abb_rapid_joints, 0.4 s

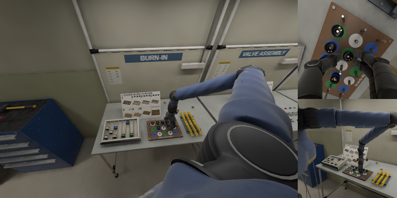R joints 86 80 -121 114 -58 -15 -54, 484 -569 51, -1 0 -100, -99 10 1, 32, tips 0 -28 176, 15 27 178, -15 27 178. Torso joints 925. Base. Camera 124 -61 890, 62 -45 -64, -59 -81 0
MoveAbsJ [85.9,80.0,-121.3,114.5,-57.8,-14.7,-53.8], vmax, fine, tool0;
g_MoveTo 32.2;
Set_thumb [0.0,-27.9,176.3];
Set_index [15.2,26.9,177.7];
Set_middle [-15.2,26.7,177.9];
Set_torso [924.8];
Set_base [0.0,0.0,0.0];

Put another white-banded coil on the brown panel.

MoveAbsJ [90.0,74.6,-120.0,119.3,-66.6,-16.9,-41.3], vmax, fine, tool0;
g_MoveTo 28.8;
Set_thumb [0.0,-26.0,176.3];
Set_index [15.2,24.9,177.7];
Set_middle [-15.2,24.8,177.9];
Set_torso [923.9];
Set_base [0.1,0.0,0.1];
